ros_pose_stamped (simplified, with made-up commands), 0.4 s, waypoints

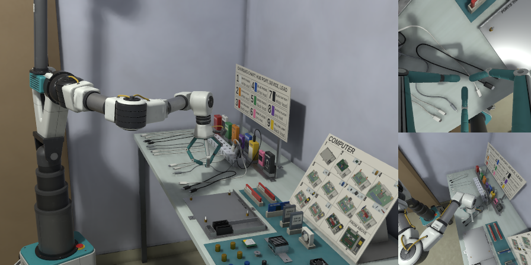R 469 -519 59, 6 -3 -100, -100 -3 -6, 23, tips 0 -18 168, 16 9 167, -16 9 168. Base. Camera -619 -1906 796, 57 76 -31, 80 -60 1
pose: {position: {x: 0.4694, y: -0.5189, z: 0.0594}, orientation: {x: -0.717, y: 0.696, z: -0.031, w: 0.008}}
gripper: {position: 0.0235}
thumb: {thumb_x: 0.0000, thumb_y: -0.0178, thumb_z: 0.1676}
index: {index_x: 0.0159, index_y: 0.0087, index_z: 0.1673}
middle: {middle_x: -0.0159, middle_y: 0.0093, middle_z: 0.1676}
base: {forward: 0.0000, left: 0.0000, turn_left: 0.000}

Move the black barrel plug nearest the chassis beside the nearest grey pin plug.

pose: {position: {x: 0.4250, y: -0.5314, z: 0.0242}, orientation: {x: -0.594, y: 0.804, z: -0.001, w: -0.002}}
gripper: {position: 0.0233}
index: {index_x: 0.0158, index_y: 0.0086, index_z: 0.1674}
middle: {middle_x: -0.0160, middle_y: 0.0097, middle_z: 0.1674}
